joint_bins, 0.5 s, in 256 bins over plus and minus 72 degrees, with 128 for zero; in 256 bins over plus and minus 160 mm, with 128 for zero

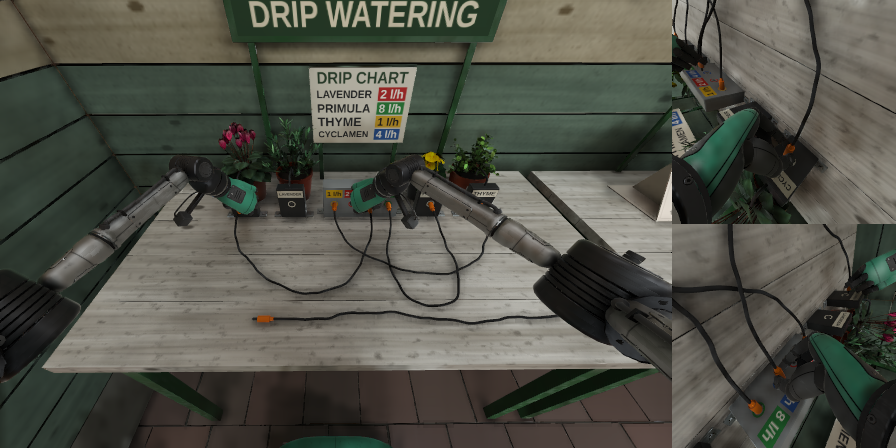R joints 63 24 -62 67 60 -55 -74, 660 -100 75, 62 -26 -74, -2 94 -35, 1, tips 16 36 124, 16 60 125, 7 45 63, -10 43 56, -22 42 51. L joints 56 35 -47 67 61 -62 -95, 661 269 73, 61 35 -71, 4 88 47, 2, tips 15 -34 124, 16 -58 126, 7 -44 66, -10 -42 59, -21 -40 53. Torso joints 318. Base. Head 0 40. Camera 109 -1 538, 72 0 -69, -1 -100 0

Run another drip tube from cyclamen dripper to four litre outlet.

129 124 128 119 131 130 122 0 128 128 128 128 128 128 128 128 128 128 128 128 128 128 128 131 123 128 117 130 128 122 0 128 128 128 128 128 128 128 128 128 128 128 128 128 128 128 128 128 128 128 128 128
